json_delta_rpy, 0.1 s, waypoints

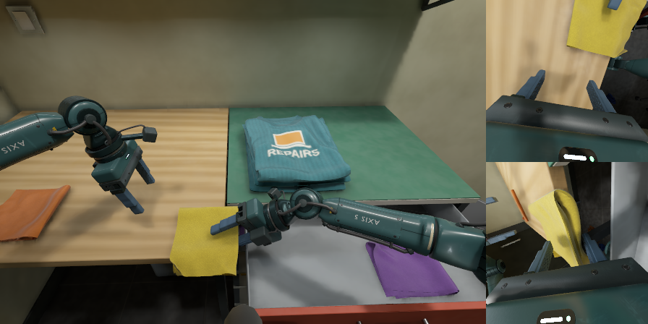R 429 43 804, -1 84 -54, 0 -54 -84, 58. L 488 230 888, 1 -25 -97, -100 -2 -1, 81. Base. Head 0 40. Camera 114 0 1295, 77 0 -64, 0 -100 0

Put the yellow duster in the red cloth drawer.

{"right": {"position": {"x": -0.1, "y": 1.5, "z": 2.1}, "rotation": {"roll": 0.7, "pitch": 0.0, "yaw": 0.1}}, "left": {"position": {"x": 0.1, "y": -0.2, "z": 0.0}}, "base": {"forward": 0.0, "left": -0.5, "turn_left": 0.0}, "head": {"pan": -0.1, "tilt": -0.1}}
